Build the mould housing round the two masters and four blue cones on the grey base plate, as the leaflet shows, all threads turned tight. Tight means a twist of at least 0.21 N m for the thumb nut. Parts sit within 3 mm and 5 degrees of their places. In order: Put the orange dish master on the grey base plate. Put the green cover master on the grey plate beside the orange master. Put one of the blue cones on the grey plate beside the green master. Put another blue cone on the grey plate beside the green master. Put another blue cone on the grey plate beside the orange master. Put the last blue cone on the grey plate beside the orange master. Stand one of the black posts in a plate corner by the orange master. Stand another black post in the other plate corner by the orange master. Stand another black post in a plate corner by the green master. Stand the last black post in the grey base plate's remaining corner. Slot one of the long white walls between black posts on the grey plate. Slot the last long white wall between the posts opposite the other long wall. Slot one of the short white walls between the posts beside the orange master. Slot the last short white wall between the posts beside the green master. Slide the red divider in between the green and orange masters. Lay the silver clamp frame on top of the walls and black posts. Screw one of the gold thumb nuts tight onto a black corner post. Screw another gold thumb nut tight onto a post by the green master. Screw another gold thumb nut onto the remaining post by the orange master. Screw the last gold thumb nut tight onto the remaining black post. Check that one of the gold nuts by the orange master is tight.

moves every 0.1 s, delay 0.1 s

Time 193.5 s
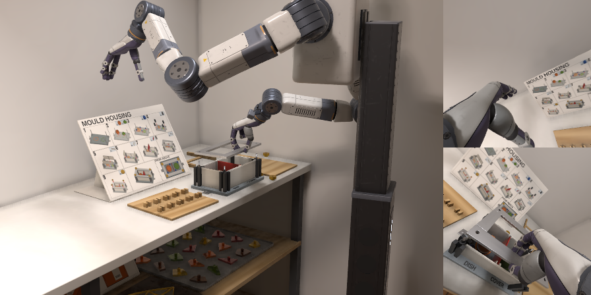C513 R517622763496599512418490556022t515529623i523566625m507566626r490543556l478542551e623581745 L422549718500600500591500460096t515512623i521394624m504394625r487393622l472396602e476541643

R500508498
hold
hold
hold
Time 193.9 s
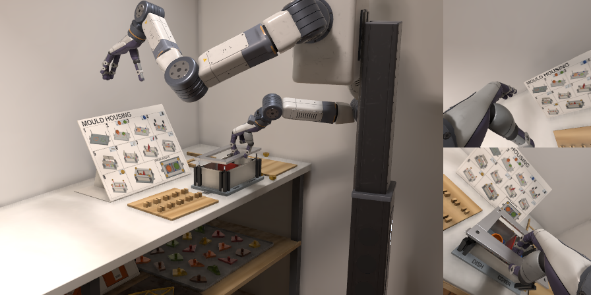C513 R517625761496599511418491556022t515529623i523566625m507566626r490543556l478542551e623581744 L422549718500600500591500460096t515512623i521394624m504394625r487393622l472396602e476541643

hold
R500501500501501502500e502499503
R500504500501501503500e503498505
R500505500501501503500e503498503
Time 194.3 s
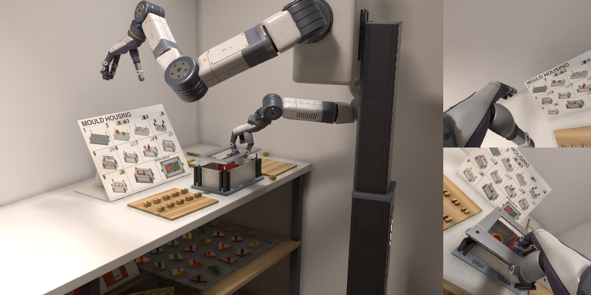C513 R517625761495599512419489557022t515529623i523566625m507566626r490543556l478542551e623581746 L422549718500600500591500460096t515512623i521394624m504394625r487393622l472396602e476541643

R500505500
R500505500e500500503
R500505500e500500507
R500504501e499500506
